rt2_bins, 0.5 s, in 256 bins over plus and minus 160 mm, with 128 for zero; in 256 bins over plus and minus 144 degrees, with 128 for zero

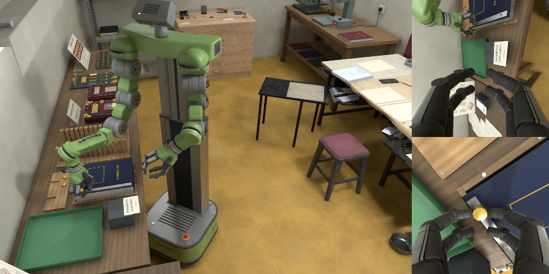R 541 -181 46, -1 5 -100, -99 -16 0, 22, tips 19 -19 131, 18 19 131, -18 19 130, -18 -18 131. L 471 185 278, 46 -59 -67, -41 52 -75, 20, tips 18 18 147, 18 -18 146, -18 -18 146, -18 18 147. Base. Camera 1285 895 1208, -72 -38 -58, -46 89 -1

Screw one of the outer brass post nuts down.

0 130 128 128 128 128 121 248 129 146 119 128 104 114 128 105 117 128 150 117 128 128 128 128 128 128 215 128 128 128 128 128 128 128 128 128 128 128 128 128 128 128
